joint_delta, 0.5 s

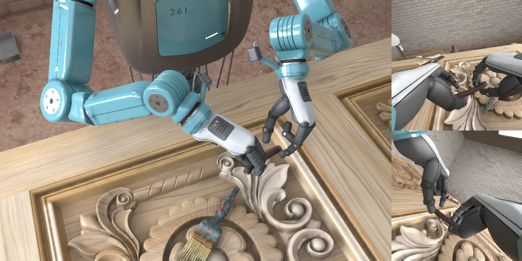R joints 53 26 -39 110 -143 60 -152, 590 -48 224, 26 38 -89, 82 40 41, 9, tips 15 33 124, 21 57 125, 4 57 125. L joints 60 14 -45 111 20 -92 84, 572 11 234, 16 -51 -85, -95 -30 0, 17, tips 15 -24 124, 15 -69 125, 6 -43 72. Torso joints 224. Camera 947 -308 896, -56 22 -80, 37 93 0

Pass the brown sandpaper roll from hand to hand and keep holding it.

R501500500500500501500491t500508498i500495498m500496498 L491607611627615428468500t500500500i500500500m500500502
